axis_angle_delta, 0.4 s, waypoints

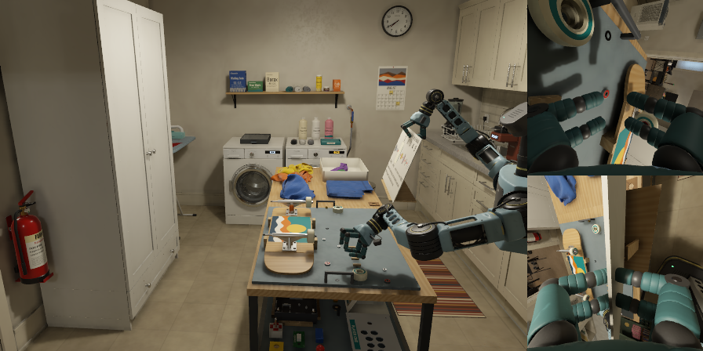R 483 -419 410, 42 13 -90, -86 -27 -44, 0, tips 19 -7 107, 19 5 107, -19 6 107, -19 -7 108. L 603 186 75, 62 54 -57, 40 41 82, 24, tips 19 20 109, 19 -20 109, -19 -20 109, -19 20 109. Base. Camera 237 1502 738, 45 -85 -26, -88 -47 -1

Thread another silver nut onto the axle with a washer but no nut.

right position: 0.0 0.0 0.1; rotation: -0.27 -0.96 -0.09 0.1; thumb: 0.0 1.0 -1.0; index: 0.0 -1.3 -1.0; middle: 0.0 -1.4 -1.1; ring: 0.0 1.6 -1.8
left position: -5.5 -0.3 -1.3; rotation: -0.73 0.42 0.53 27.6; index: 0.0 0.0 0.0; middle: 0.0 0.0 0.0; ring: 0.0 -0.1 0.0
base: 0.0 0.0 0.0
